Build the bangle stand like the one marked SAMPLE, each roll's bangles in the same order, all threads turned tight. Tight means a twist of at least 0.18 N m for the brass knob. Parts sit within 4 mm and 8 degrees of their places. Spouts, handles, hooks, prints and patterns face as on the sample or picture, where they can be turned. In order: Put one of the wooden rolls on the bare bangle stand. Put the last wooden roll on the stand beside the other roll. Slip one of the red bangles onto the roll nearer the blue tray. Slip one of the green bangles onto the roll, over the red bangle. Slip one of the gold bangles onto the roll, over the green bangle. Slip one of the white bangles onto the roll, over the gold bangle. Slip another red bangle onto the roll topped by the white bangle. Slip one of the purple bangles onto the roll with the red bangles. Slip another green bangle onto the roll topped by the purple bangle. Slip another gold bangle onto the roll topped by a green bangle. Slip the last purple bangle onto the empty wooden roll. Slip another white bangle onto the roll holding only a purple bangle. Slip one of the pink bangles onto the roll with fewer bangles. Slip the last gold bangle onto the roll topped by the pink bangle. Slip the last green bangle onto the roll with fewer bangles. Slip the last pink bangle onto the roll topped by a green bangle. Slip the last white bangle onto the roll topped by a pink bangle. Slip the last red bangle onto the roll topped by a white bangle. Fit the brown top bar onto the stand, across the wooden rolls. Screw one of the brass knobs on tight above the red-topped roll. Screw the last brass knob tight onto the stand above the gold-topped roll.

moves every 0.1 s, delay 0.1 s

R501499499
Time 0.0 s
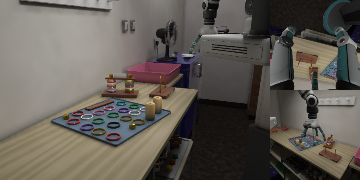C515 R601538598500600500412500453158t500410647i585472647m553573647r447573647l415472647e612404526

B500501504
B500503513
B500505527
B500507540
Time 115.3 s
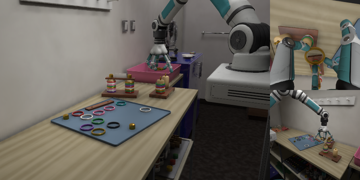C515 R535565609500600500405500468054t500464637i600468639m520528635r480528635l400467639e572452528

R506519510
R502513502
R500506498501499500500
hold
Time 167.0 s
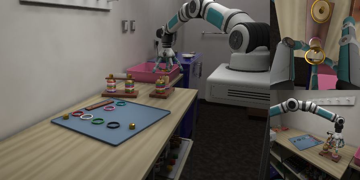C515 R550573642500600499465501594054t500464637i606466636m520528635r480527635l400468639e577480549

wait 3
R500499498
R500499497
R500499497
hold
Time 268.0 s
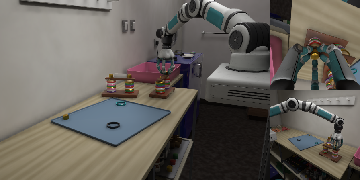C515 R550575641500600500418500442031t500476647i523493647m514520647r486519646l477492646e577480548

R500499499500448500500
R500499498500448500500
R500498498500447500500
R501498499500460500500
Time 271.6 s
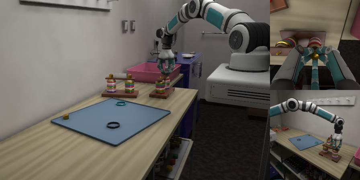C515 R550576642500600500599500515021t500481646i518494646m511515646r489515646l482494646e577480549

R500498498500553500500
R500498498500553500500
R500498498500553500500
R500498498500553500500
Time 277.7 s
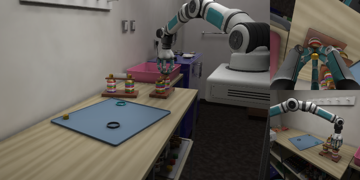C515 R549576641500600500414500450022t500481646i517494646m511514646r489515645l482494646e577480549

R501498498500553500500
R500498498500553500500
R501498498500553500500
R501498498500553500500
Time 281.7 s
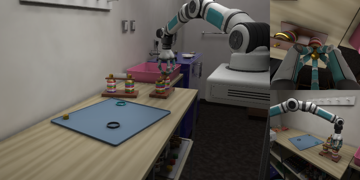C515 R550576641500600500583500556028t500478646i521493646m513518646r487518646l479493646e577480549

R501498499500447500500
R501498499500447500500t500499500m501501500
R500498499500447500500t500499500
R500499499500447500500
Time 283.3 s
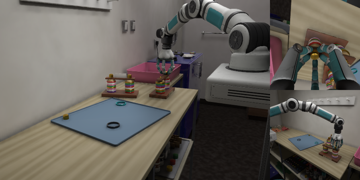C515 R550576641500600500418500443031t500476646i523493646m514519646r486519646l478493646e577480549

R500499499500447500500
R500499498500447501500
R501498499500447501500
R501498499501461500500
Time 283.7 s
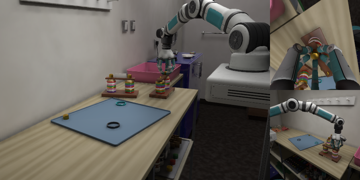C515 R549576641500600499483499401031t500476646i523493646m514519646r486519646l478493646e577480549

R501499499501482500500
R500498498
hold
Ri501500500r499501500l499500500
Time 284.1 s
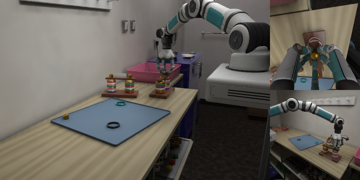C515 R550575641500600500509500400031t500476646i523493646m514519646r486519646l478493646e577480549

R500499499500501500500t500503500i498501500m498498500r501498500l502501500
R500499499500502500500t500504500i496501500m497497500r502497500l503501500
R501499499500505500500t500504500m497497500
R501499498500507500500t500504500i496501500m497496500r502497500l504501500
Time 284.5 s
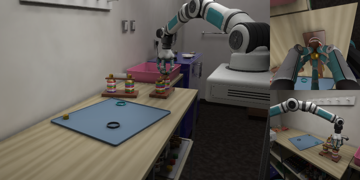C515 R549576641500600500508500400028t500479646i521493646m513518646r487518646l479493646e577480549

R501501498500511500500t500499500i496501500r502497500
R500504498500515500500t500501499i500501500m499499499r499500500l499500500
R500504498500526500500t500507497i494503497m495494496r504495497l506502497
R500502499500540500500t500512494i487505492m491489492r507490493l513504492
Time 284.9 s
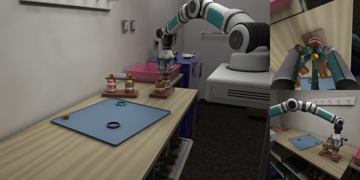C515 R550577641500600500487500401024t500479647i519493647m511515647r488516646l480494646e577480549

R500500499500549500500t500514493i483506490m489486490r510486491l518505490
R500500498500551500500t500512494l516503491
R500500498500552500500i485505491
R501500498500552500500r508487492
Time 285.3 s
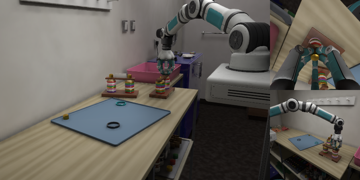C515 R549577641500600500425500434021t500481646i517494646m511515646r490515645l482495645e577481549

R501500498500552500500i485506491
R501500498500552500500
R501500498500552500500
R501500498500551500500l516501491
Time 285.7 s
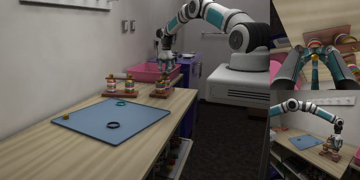C515 R549577641500600500400500505021t500481646i517494646m511515646r489515645l482495645e577480549

R501500498500551500500
R501500498500552500500
R501501498500552500500
R501501498500552500500
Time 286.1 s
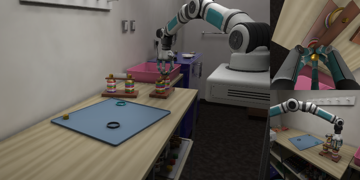C515 R549577642500600500432500573021t500481646i517494645m511514646r489515645l482495645e576481549

R501501498500549500500
R499501498500545501500t500514492i485509490m485489490r503485492l513500493
R497502498500540501500i484512490m480490490r499483492l510499495
R497502499500536500500t501516492i482514490m475492490r501487494l507497498
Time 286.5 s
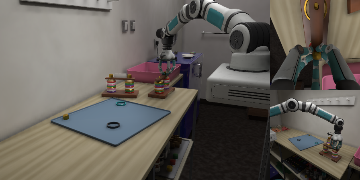C515 R550577641500600500492500600025t500478648i521489646m521512646r492514644l488496642e577481549

R499502500500531500500t501516491i482515489m473492489r504492495l505497498
R501502502500527500500t500515492i480510489m478488489r508495495l507505495
R503503501500519500500t500509495r510494494
R504502501500509500500i484508491m481488490r513494493l510506494
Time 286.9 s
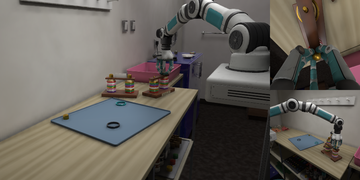C515 R548577641500600500532500595020t500485645i518490646m520512646r487509643l488494642e576481549

Ri485510491r512493493
Ri485511491l510504494
Rt500508496m479489490r511492493
hold
hold
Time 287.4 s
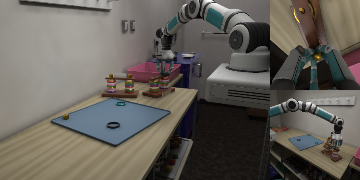C515 R549577641500600500536500593020t500485645i518490646m521512646r488509643l489494642e576481549

hold
Ri485512491m478490490l510503494
R501501499500499499500t500504498i492506496m491493496r506496497l505501497
R500499500500497499500t500499500i500499500m500499500r501500500l501500500
R498498500500495500500m501500500r500501500l499500500
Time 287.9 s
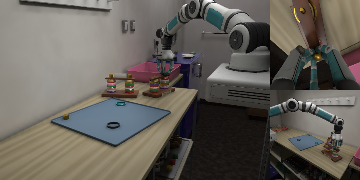C515 R549577641500600500536500593021t500485645i519490646m521512646r488509643l489494642e576481549

R497497500500494500500i500500499m500501500
R497495500500495500500t500500499i501500499r500501499l499500499
R498494500500497500500t500499500m500501500
R499494499t500497500i503499500m501502499r500502499l498500499
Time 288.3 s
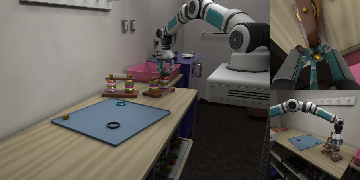C515 R549576642500600500530500596025t500483645i520489646m522513647r485511644l486493643e576481549

Ri501500500r501502499
Rm501501500l499500500
hold
hold
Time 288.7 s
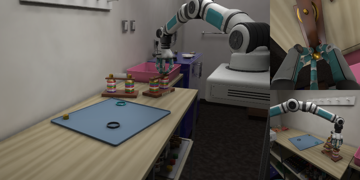C515 R548575642500600500528500596029t500480645i521489646m523515646r485513643l484493643e576481549

R501500499t500500501i499505500m490503500r500509503l495500504
R501501499t500502502i498505501m489501500r500508504l497501504
Ri497504501l499501503
R500500498500502500500t500504500i496502500m498501499r499503501l503501500
R501501498500506500500t500501500i499501500m497499499r501499500l501500500
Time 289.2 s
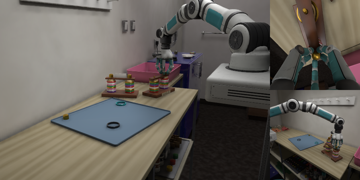C515 R548576642500600500528500596029t500481647i520493647m515518647r485521647l481494647e576481549

R501502498500509500500t500504497i494502496m493494496r505494497l506502497
R501502499500512500500t500509495i487504493m489488493r509488494l512504493
R500502498500514500500t500512493i483506489m486484489r511485490l517506489
R500501498500516500500t500513493i482507489m485483488r510485490l518506489
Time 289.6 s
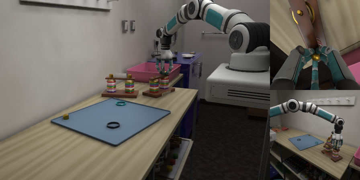C515 R548576642500600500540500592023t500484645i516493645m514516646r487518645l484495645e576482549

R500500498500517500500t500514492i481509488m483482486r511484489l520506487
R500500498500516500500t500513492i482509488
R500500499500513500500l520505488
R500500499500508500500
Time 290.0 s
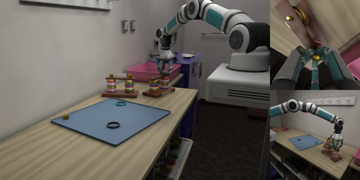C515 R548577642500600500560500580022t500485645i515493645m515515646r488517645l484495645e576482549

hold
hold
R500501498500507500500t500515491i480511486m480481484r512481487l522505486
R500501498500514500500t500516490i478511484m479479482r514480485l524505484
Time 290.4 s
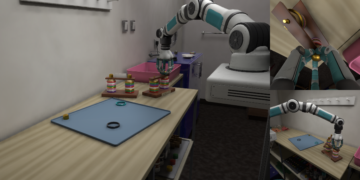C515 R548577642500600500566500575022t500485645i515493645m515515646r488517645l484495645e576482549

R500501498500516500500i478512484m479479481r514479485l524505483
R500501498500515500500m478479481
R500501499500510500500
Rl524504484
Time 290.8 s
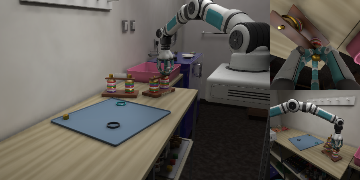C515 R548577642500600500580500560021t500486645i515493645m515515646r488517645l485495644e576482549

hold
hold
R501501498500508500500
R501501498500516500500
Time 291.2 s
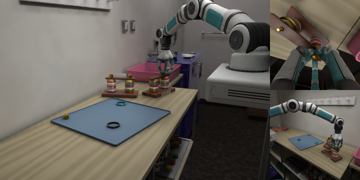C515 R548577642500600500582500557021t500486645i515493645m515515646r488517645l485495644e576482549

R500502498499519500500i479513484m477479481
R500502498499519500500
R500502498500518500500i479514484l525502484
R500502499500515500500
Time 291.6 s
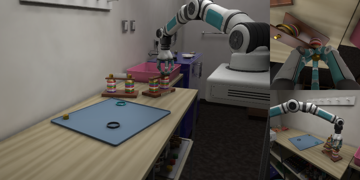C515 R548577642500600500593500536021t500486645i515493645m515515646r489517645l485496644e576482549

R500502499500509500500
Ri480516484m476480480r511478485l525501484
hold
hold
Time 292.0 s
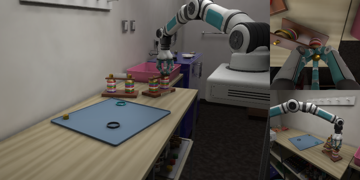C515 R548577642500600500597499523021t500486645i515493645m515515646r489518644l485496644e576482549

hold
hold
Ri480517484m475480480r511478485l525500484
hold
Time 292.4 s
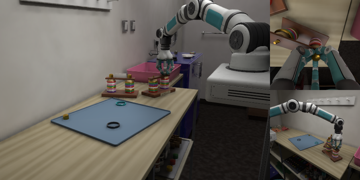C515 R548577642500600500597499523021t500486645i515493645m515515646r489517644l485496644e576482549

hold
Ri481518484m475480480l525499484
hold
hold
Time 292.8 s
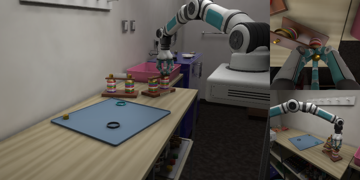C515 R548577642500600500597499523021t500486645i515493645m514516646r488517645l485495644e576482549

hold
hold
hold
R501499498t500511494i485512490m483483487r509484490l518502490
